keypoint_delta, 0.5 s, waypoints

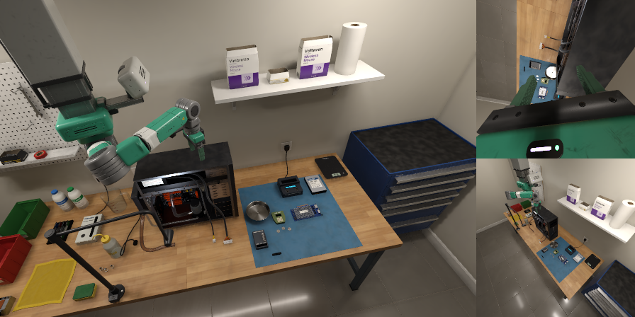R -232 684 810, -2 100 -2, -61 0 80, 79. Base. Camera 1297, -5 67 74, 100 7 0

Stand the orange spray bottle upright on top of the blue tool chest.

R422547615498502519490499479 B500500500
